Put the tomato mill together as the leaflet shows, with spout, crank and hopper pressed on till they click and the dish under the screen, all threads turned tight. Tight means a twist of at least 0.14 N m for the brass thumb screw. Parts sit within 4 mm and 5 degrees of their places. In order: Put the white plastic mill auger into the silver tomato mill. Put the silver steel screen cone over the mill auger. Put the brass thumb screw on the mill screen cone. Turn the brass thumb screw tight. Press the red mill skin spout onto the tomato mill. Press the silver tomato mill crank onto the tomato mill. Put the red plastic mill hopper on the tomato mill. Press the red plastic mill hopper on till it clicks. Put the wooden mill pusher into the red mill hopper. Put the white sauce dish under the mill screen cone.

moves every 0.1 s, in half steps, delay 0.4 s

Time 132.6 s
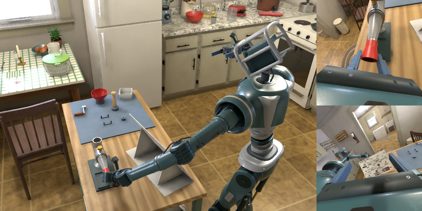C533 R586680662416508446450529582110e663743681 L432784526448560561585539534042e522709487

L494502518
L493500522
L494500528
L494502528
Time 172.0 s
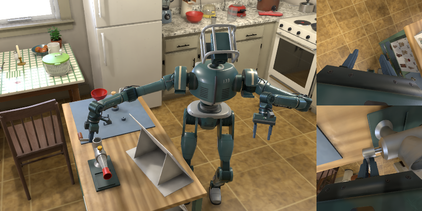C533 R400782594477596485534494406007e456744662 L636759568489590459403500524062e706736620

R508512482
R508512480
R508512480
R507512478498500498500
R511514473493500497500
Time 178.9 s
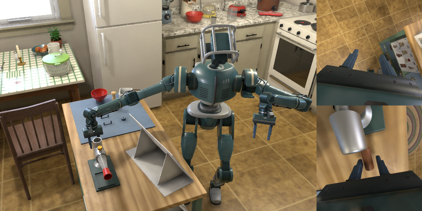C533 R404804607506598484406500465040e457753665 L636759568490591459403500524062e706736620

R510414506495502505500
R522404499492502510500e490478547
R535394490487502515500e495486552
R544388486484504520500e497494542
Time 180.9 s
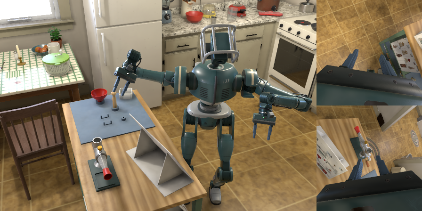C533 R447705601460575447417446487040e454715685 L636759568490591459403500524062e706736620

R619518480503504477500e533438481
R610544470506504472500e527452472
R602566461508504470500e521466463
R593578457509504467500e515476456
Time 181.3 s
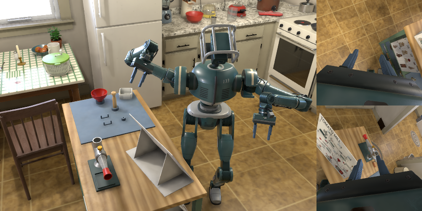C533 R471693600462574444414449492040e460695687 L636759568490591459403500524062e706736620

R584584455509502467500
R582588453509502465500
R582588453509504465500
R569574460508504470500
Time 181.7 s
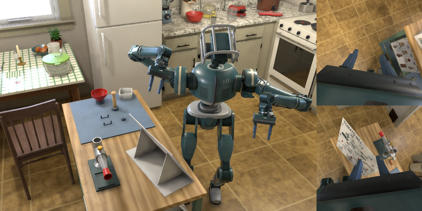C533 R495704593475583449406468494040e467684681 L636759568490591459403500524062e706736620

R549554473506502478500
R529532483503500487500
hold
hold
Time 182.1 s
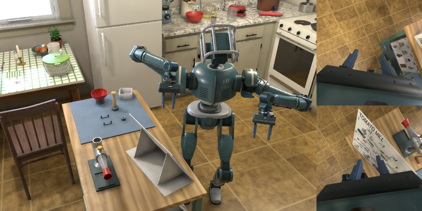C533 R513723584495590456400492496040e470680669 L636759568490591459403500524062e706736620

hold
hold
hold
hold
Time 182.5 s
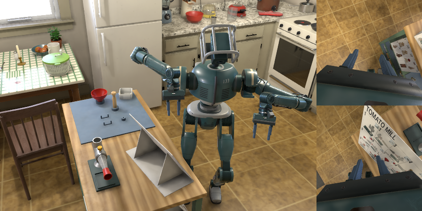C533 R518729581501591458400500496040e472679663 L636759568490591459403500524062e706736620

R500492500e496498499 L500492500e500492500
R500480500e496484499 L500478500e500478500
R500466500e498466500 L500464500e500466500
R500454500e500458502 L500454500e500458498
R500448500e502456502 L500450500e497456497
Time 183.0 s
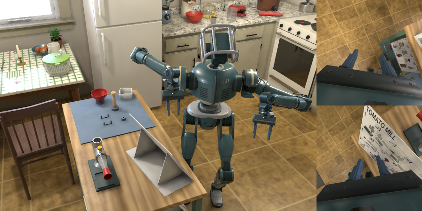C533 R518728581501591458400500496040e472680664 L636759568490591459403500524062e706736620

R500454500e500458502 L500454500e500458498
R500460500e500460500 L500458500e500460500
R500462500e500460500 L500462500e500460500
R500462500e500462500 L500464500e500462500
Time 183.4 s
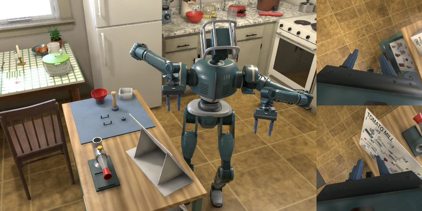C533 R518720581502591458400500496040e471673663 L636750568490591459403500524062e706729620

R500464500e498462500 L500464500e500462500
R500460500e498460500 L500460500e500460500
R500458500e500458500 L500456500e500458500
R500460500e500460500 L500460500e500460500
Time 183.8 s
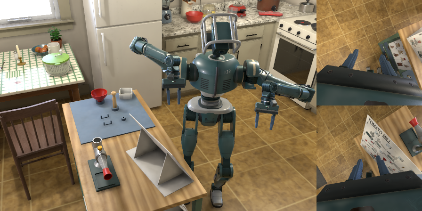C533 R518710581502591458400500496040e472664663 L636741568490591459403500524062e705720619

R500470500e498462500 L500470500e502464502
R500484500e498474498 L500486500e503476503
hold
hold
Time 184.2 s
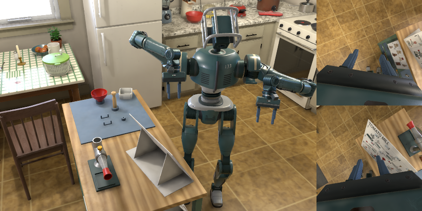C533 R518701581502591458400500496040e471655663 L636732568490591459403500524062e705711619

hold
hold
L500498500
B499499498
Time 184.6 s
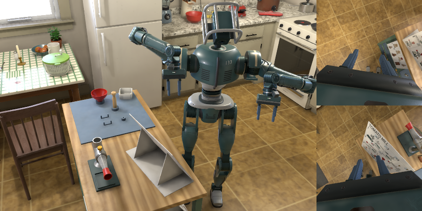C533 R518699581501591458400500496040e471650663 L636729568490591459403500524062e706706620

B499499494
B499498488
B500496482
B499494476
B498493470
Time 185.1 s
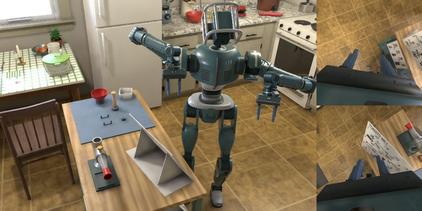C533 R517698581501591458400500496040e471650664 L636729568489591459403500525062e705706620

B498492464
B498491459
B498490454
B497489448
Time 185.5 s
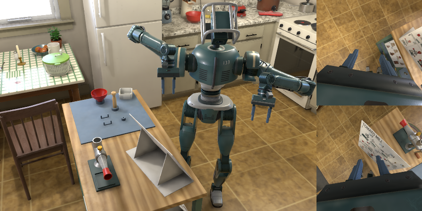C533 R508698587498591458400500504040e467650674 L625729566486591460405500532062e698706612

R500500500 B497488443
B496487440
B496487436
R500500500 B496486431
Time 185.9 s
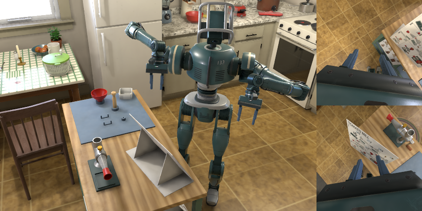C533 R493698599493591459401500516040e464650686 L607729563482591462410500543062e687706602

B496485428
B496484426
B495483422
B495483421
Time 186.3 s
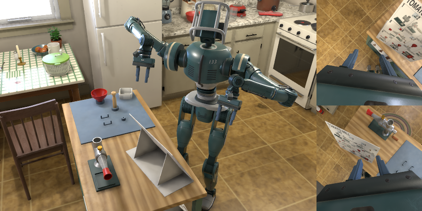C533 R473698621486591461406500534040e461650711 L578729565475591466419500559062e665706588

B495483419
B495482418
B495482417
B495482416
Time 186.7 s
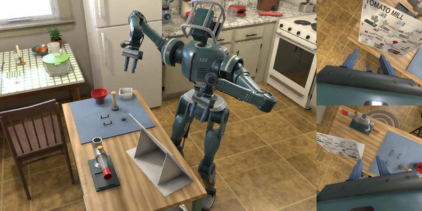C533 R454699652477591465416500555040e464650743 L543729573468591473435500576062e634706576

B495482416
B495482416
B494482416
B495483419
